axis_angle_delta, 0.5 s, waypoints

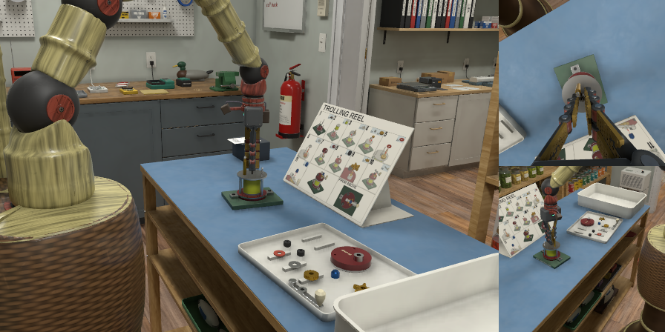R 636 186 121, 0 0 -100, 52 85 0, 11. Camera -143 -969 553, 53 79 -30, 84 -55 2

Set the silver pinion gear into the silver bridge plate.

position: 0.1 0.1 -0.2; rotation: -0.81 0.52 -0.27 0.1; gripper: 0.8
